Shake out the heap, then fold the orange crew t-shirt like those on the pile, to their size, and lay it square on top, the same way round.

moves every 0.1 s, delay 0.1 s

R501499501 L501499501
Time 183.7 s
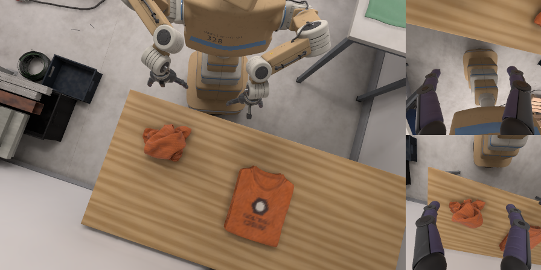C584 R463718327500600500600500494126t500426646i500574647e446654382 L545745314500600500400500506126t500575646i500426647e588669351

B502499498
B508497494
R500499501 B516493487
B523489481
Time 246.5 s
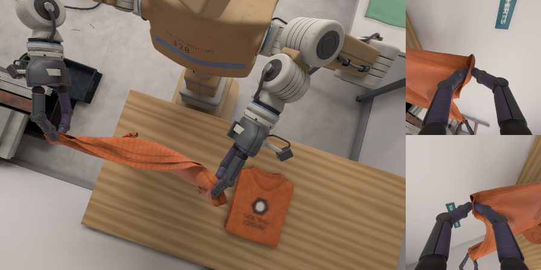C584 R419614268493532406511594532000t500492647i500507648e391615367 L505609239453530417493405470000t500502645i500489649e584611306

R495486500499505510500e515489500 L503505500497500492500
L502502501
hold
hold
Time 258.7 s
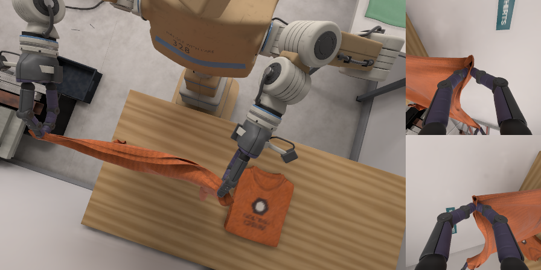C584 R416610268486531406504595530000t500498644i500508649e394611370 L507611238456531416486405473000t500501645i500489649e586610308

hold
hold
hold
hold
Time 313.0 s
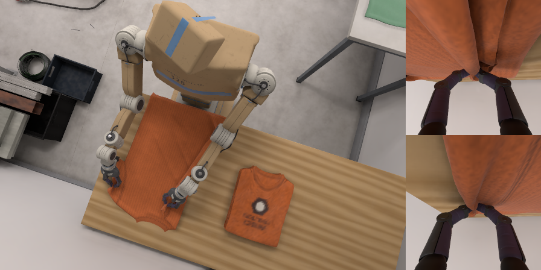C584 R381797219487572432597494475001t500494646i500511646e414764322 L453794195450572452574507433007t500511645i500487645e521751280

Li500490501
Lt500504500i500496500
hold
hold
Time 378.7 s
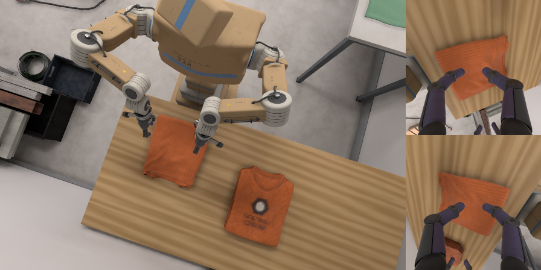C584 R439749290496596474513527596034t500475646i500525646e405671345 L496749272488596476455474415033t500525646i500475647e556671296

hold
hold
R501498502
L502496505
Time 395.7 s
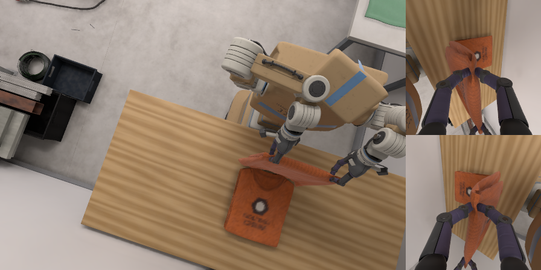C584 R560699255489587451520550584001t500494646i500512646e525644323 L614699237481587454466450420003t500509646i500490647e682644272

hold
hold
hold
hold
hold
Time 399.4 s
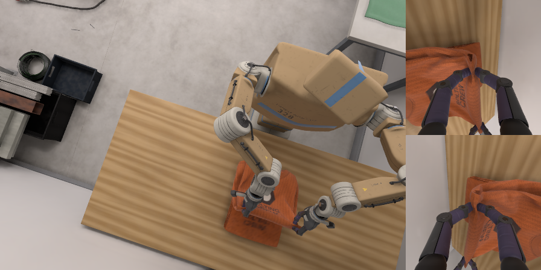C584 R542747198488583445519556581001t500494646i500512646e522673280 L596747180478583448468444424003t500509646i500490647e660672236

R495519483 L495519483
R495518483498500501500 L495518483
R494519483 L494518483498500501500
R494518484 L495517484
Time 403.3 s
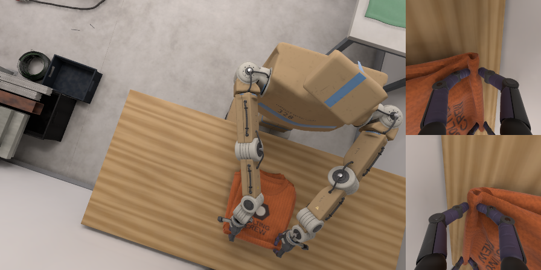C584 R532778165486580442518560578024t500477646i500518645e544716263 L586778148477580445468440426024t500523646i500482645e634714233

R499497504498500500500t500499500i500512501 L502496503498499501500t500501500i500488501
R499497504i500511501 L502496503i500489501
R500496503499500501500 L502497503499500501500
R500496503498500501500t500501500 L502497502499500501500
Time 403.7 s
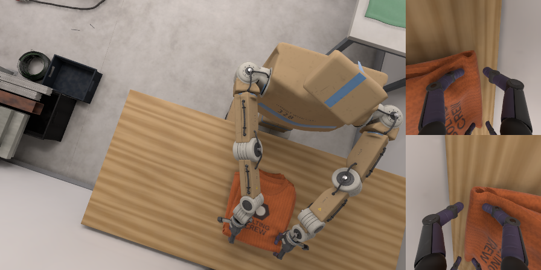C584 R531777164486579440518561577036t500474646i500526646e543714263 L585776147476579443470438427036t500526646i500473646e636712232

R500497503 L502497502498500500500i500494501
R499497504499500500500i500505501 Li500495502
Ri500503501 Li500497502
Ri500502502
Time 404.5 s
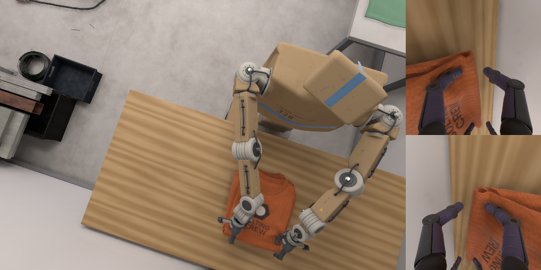C584 R531775164486578439517563576048t500468646i500533647e540711264 L585774147476578442470437428048t500532646i500467647e637710231

R501476509i500509499 L504476507
R502475511i500502499 L505475509501501500500i500500499
R504474517502500499500i500496499 L506474515502501499500i500505500
R506471523503500499500i500494500 L508471522503500499500i500506500
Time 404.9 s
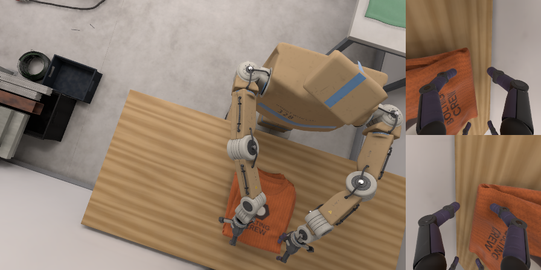C584 R532765168486578439517563576057t500465646i500539647e533700265 L587765150475578443469438428057t500535646i500461646e643700230

R507469527504500499500 L509469526504500499500
R507469527504500499500 L510469527504500498500
R508470526505500499500 L509470526504500498500
R508471527505500498500 L508471526505500498500
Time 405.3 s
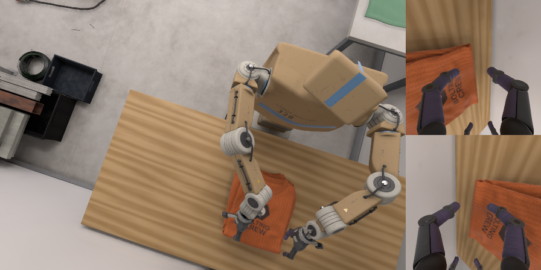C584 R536752178487581443518559579053t500465646i500535647e527687270 L590752161477581446468441425053t500535646i500465646e651687230

R508472531506500498500 L511472530507500498500
R508472536508500498500 L512472536508500497500
R510472540509500498500 L513471539508499496500
R510472541510500498500 L513472539508499496500
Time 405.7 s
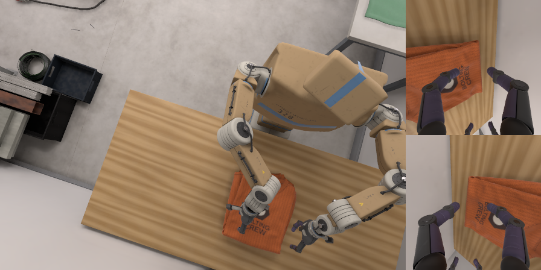C584 R539740193489586450519551584053t500465646i500535647e524676277 L595740175480586454466450420053t500535646i500465646e656676234

R509473539510500498500e506476515 L513474538509500497500e504476516
R509473539509501498500e508473519 L513473538509500496500e503473520
R509473540509501498500e509472521 L514472539509500496500e502473523
R509475537509500498500e510476519 L512474537508500496500e501476522
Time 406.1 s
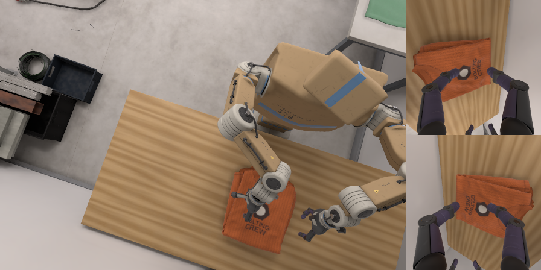C584 R543729209491592461521540589053t500465646i500535647e525665286 L600729190484592464464461415053t500535646i500465646e660665242

R506483524e509486511 L508484523506500498500e499486514
R502494510503500499500 L503494509
R500500501
hold
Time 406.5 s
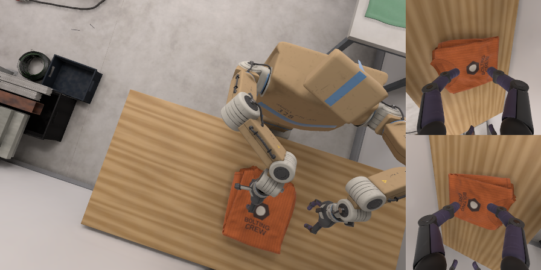C584 R544725215493594466521535591053t500465646i500535647e526661289 L602725196486594468464465414053t500535646i500465646e660661246

hold
hold
R501498503
hold
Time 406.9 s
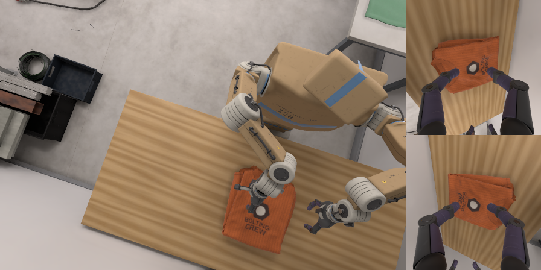C584 R545725215493594466521535591053t500465646i500535647e526661289 L602725196486594469464466413053t500535646i500465646e660661246

R501499502
L501499502
hold
hold
B496501500
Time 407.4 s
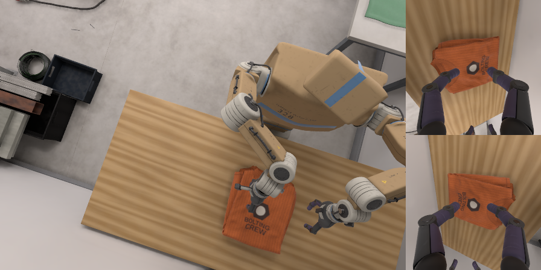C584 R545725215493594466521535591053t500465646i500535647e526661289 L602725196486594469464466413053t500535646i500465646e660661246

B484502500
B470502500
B463502500
B466503500
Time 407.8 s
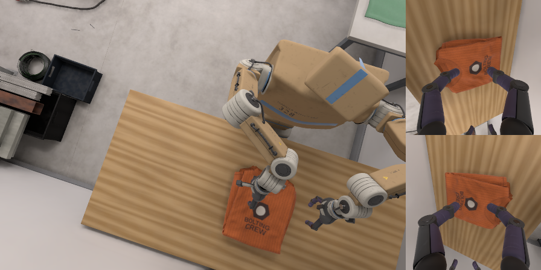C584 R548725223493594466521535591053t500465646i500535647e530660300 L606725204486594469463466413053t500535646i500465646e665660256

B479502500
hold
hold
hold
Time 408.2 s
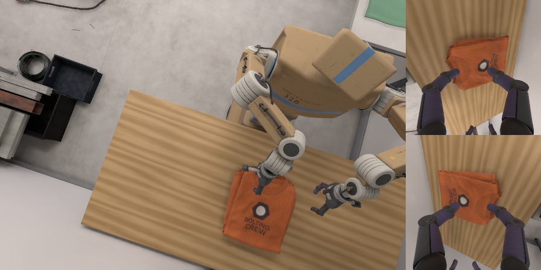C584 R551725230493594466521535591053t500465646i500535647e533661303 L609725211486594469464466413053t500535646i500465646e666661260

hold
hold
hold
hold
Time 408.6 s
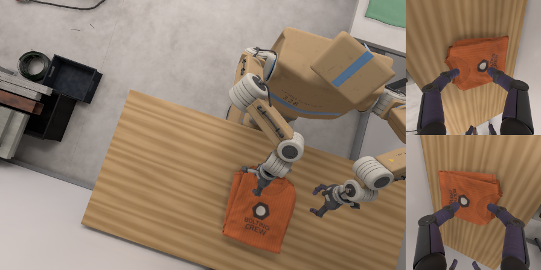C584 R551725231493594466521535591053t500465646i500535647e533661304 L609725212486594468464465413053t500535646i500465646e667661261

hold
hold
R500501503t500501500i500499500 L499500503t500499500i500501500
R497515509496497500500t500507500i500493500 L489509508501501503500t500495500i500505500
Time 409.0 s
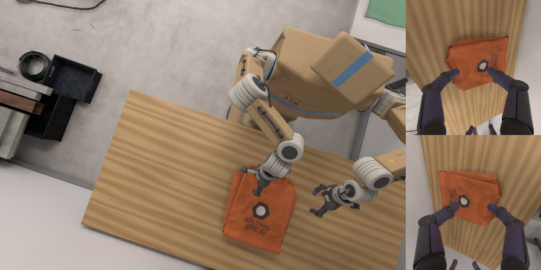C584 R551725230493594466521535591053t500465646i500535647e532661304 L609725211486594469464466413053t500535646i500465646e666661261

R494530514492494501500t500507499i500489498 L478518514502502506500
R493536517490492500500t500504500i500496500 L472523517503503507500t500495500i500505500
R493536518490492500500t500504500i500495500 L472523517503503508500t500496500i500505500
R494537518490492500500 L473523517503503508500i500505499
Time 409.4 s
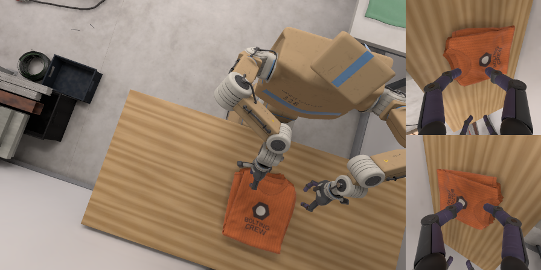C584 R548738235495589455513545588039t500471646i500527646e515666307 L599733217478594472463466413043t500530646i500470646e666666255

R495536518490492500500t500502500i500496500 L474523517503503508500t500489497i500516496
R494536518490492500500t500512497i500482495e473521504 L473523517503504508500t500496499i500506499
R494537518490492501500t500500501i500499500 L473523517503504508500t500502501i500497502
R494538518490492501500t500507499i500491498 L473523517504503508500i500493502
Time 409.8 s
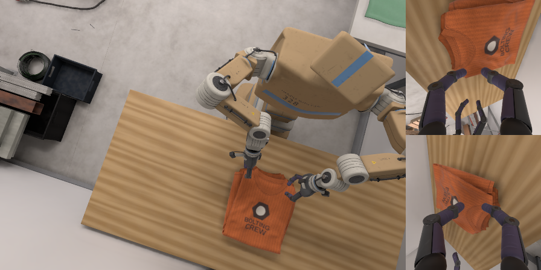C584 R546754242501581442502558581021t500480644i500517644e503675309 L586744224466591478463465414025t500522644i500480645e663673250

R494537517490492500500t500496501i500508502 L474523516504503508500
R494537517490492500500 L473524517503503508500t500501500i500498500
R494534517490493500500 L475522516502503507500
R496520511493496500500t500498501 L485512510502502505500
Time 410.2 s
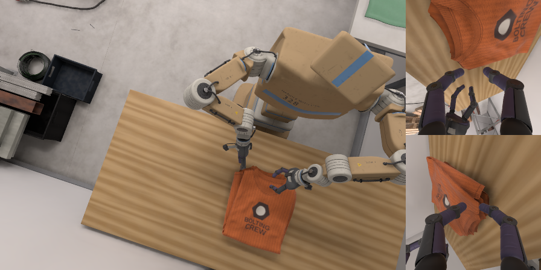C584 R543770249508572431493569572028t500477645i500522646e490694312 L574754230456588484463466413036t500527646i500474646e658682247

R499507505 L496503504
L502499501500500501500
hold
R501498500
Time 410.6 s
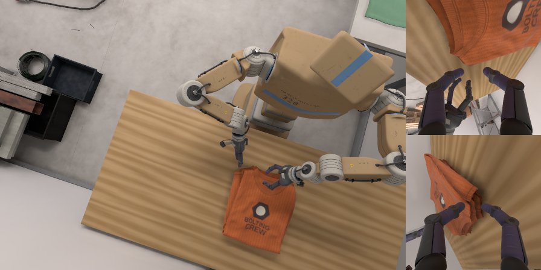C584 R542774250509569428492572569031t500476646i500524646e488698314 L572756232453587485463466413036t500527646i500474646e658683246

hold
L501499500
L501499499
hold
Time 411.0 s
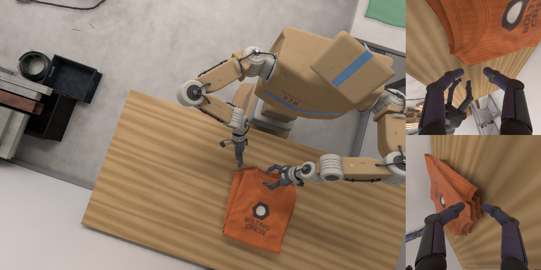C584 R542774250509569428492572569031t500476646i500524646e488698314 L571757232453587485463466414036t500527646i500474646e658684246

hold
hold
R503503495500500501500 L497508505495502502500t500498500i500503500
R504509488 L491518509491503504500t500492498i500512497
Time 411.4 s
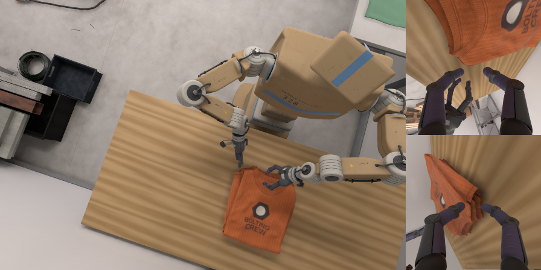C584 R542775249509569428491572569031t500476646i500524646e488698313 L570758232452586484463463415036t500527646i500474646e658684246

R505512485 L489523510490503505500t500497499i500505499e491512499
R505511486 L489522510489504506500t500491497i500513496
R505511486e506508489 L489522510489504506500t500502501i500495502
R505510486e506507488 L489521510490504505500
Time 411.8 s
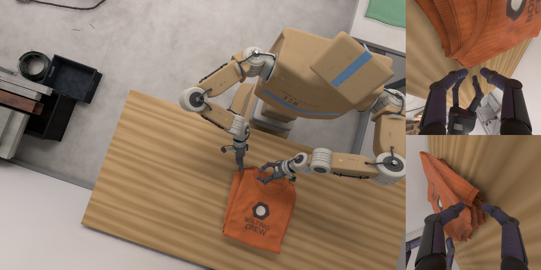C584 R544781243509569429491572569031t500476646i500524646e491703308 L565768236445579474461448424018t500519644i500484644e653690246

R504506490e504506492 L492516507494502503500t500505502
R503502494e502504495 L495512505
R502499496500500500500e501503496 L496510502499500501500
R502499496 L496509502
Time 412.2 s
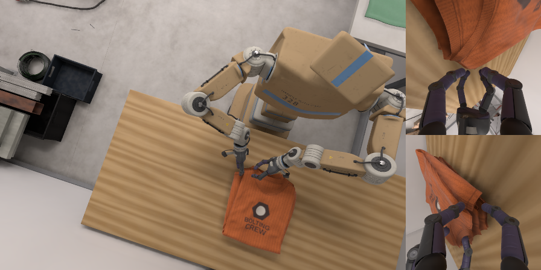C584 R545783239509569429491572569031t500476646i500524646e492704306 L561775238442576470461443428030t500524646i500477647e649694246

R502500496 L496509502
R502499496 L496509502
R502499496 L495510502
R502499496 L496509502
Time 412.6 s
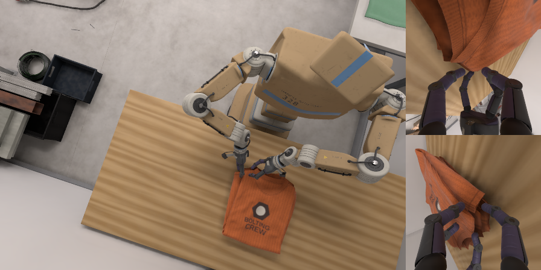C584 R545783237509570429491572569031t500476646i500524646e493705305 L559779238442576470462442428030t500524646i500478646e646698246

L498505501
R501499500 Li500497501
L501500501i500495501
hold
Li500494501
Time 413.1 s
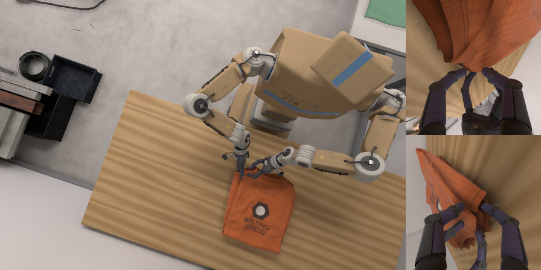C584 R545783236509570429491572569031t500476646i500524646e493705305 L558781238442576470462442428027t500524646i500480645e645700247

Li500493502
R501498500 Li500492502
R501498499 Li500491502
Li500491502
Li500491502
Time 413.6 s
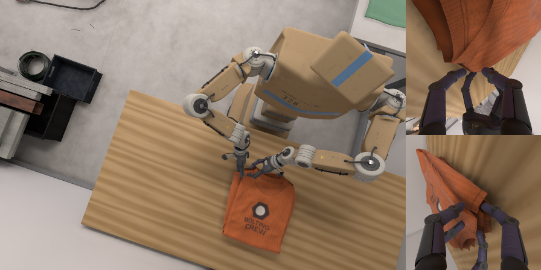C584 R545783236509570429491572569031t500476646i500524646e493705304 L558781238442576470462442428029t500524646i500478646e645700247

Li500491502
Li500491502
hold
Li500491502
Rt500506500i500496501 L501500501
L501502501
Rt500506500i500495500 L500504501i500491502
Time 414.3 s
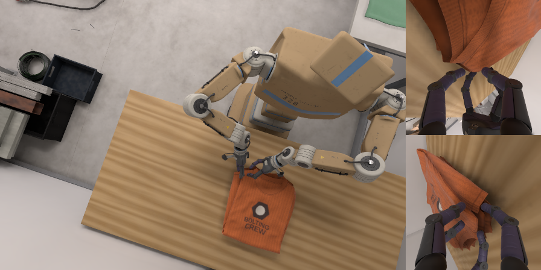C584 R545783236509569429491572569025t500480646i500521647e493705304 L558781238442576470462442428030t500524646i500477646e645700246

Rt500506500i500494500 L500506500i500491503
Rt500506500i500494500 L499506499i500490503
Rt500506500i500494500 L499504497
Rt500506500i500493499 L498502495i500487503
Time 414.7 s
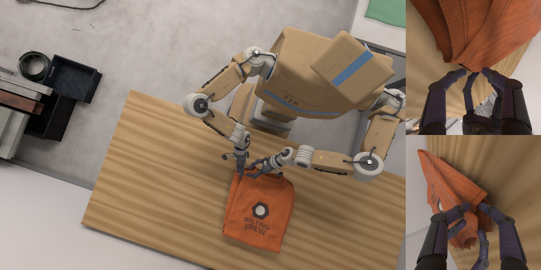C584 R545783236509569429491572569012t500487646i500516647e493705305 L557782238442576471462443428028t500524646i500479646e645701247

Rt500506500i500494500 L498502494
Rt500506500i500494500 L498503493
Rt500506500i500494500 L498503493i500487503
Rt500506499i500493499 L499502493i500488504
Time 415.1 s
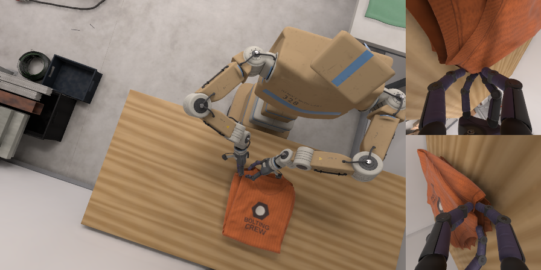C584 R545783236509569429491572569001t500493647i500511648e493705304 L556781236442576471462443427030t500524646i500477646e644701247

Rt500507499i500492499 L499502494i500488504
Rt500506497i500493497 L499502493499500500500
Rt500512494i500483492 L499503494
Rt500515492i500479490 L499503493
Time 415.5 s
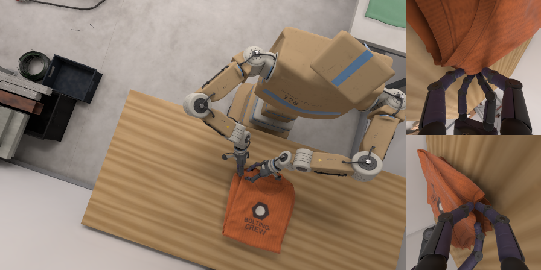C584 R545783236509569429491572569000t500493647i500510648e493705304 L555781234442576471461443427033t500524646i500475647e644701247

Rt500512495i500483493 L499503493
L500503494i500491502
Rt500513495 L501503497
Rt500512495 Li500492501
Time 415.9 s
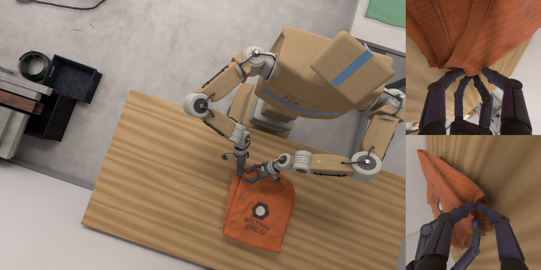C584 R545783236509569429491572569000t500494648i500511648e493705304 L554781232442576471462443427033t500524646i500474647e644702247

hold
Li500493501
hold
Li500493502
hold
Li500494502
hold
Lt500497500i500499501
L502503500503500498500t500495500i500504500
L503505500507500496500i500505500
L503505500509500495500t500495500i500505500
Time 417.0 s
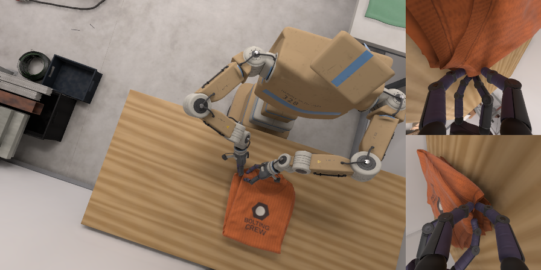C584 R545783236509569429491572569000t500494648i500510648e493705304 L554781232443578474460446426024t500521646i500479646e644702247

L503504501509500494500t500495500i500504501
L503503502506500496500t500495500i500503501
L503502502503500498500t500495500i500502501
L503502502t500494500i500502501
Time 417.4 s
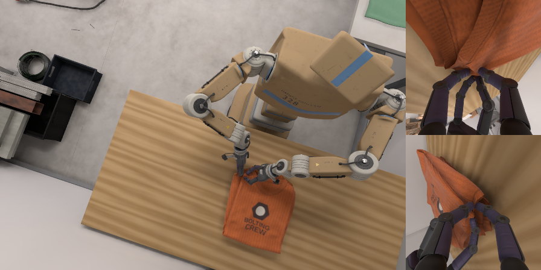C584 R545783236509569429491572569000t500494648i500510648e493705304 L555783233448584482457457420012t500516646i500488645e642703248

Rt500513494i500482492 L503502502t500494499i500502501
Rt500514493i500480491 L503502502t500498499i500502501
Rt500516492i500477489 L503503502i500503501
Rt500518491i500475488 L503502502i500503501
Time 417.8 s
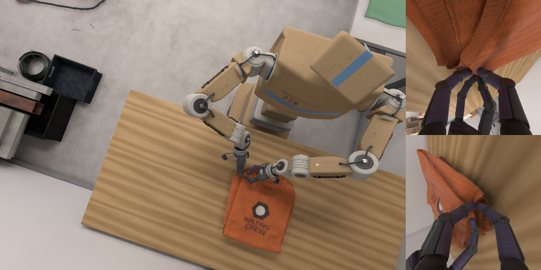C584 R545783236509569429491572569000t500494648i500510648e493705304 L555783233449584483457457420008t500516647i500491646e642703248

Rt500519490i500473486 Li500503501
Rt500518491i500475488 Lt500497499i500503501
Rt500519490i500473486 Li500504501
Rt500521489i500471484 Li500504500
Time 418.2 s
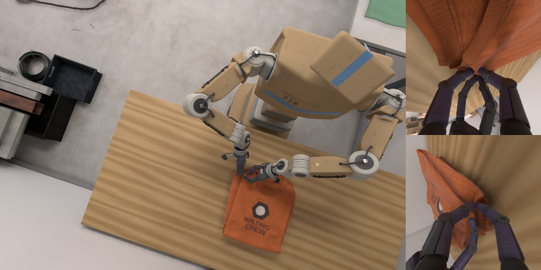C584 R545783236509569429491572569000t500494648i500510648e493705305 L555783233449584483457457420006t500518647i500495647e643703248

Lt500497499i500505500
Lt500491497i500508496
Lt500484494i500516491
Lt500479491i500523486
Li500522487
hold
L503495500
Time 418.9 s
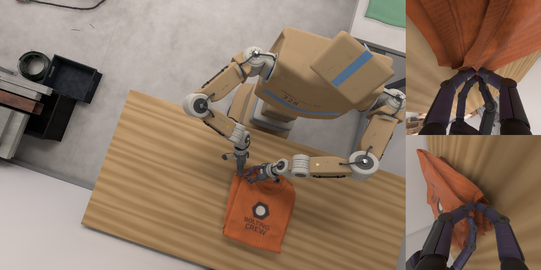C584 R545783236509569429491572569000t500494648i500510648e493705305 L555783233448584482457457420001t500516646i500498646e643703248

L505488499
L505482499
L505480499501500500500t500486494i500516491
L505479496503498499500t500491496i500509495
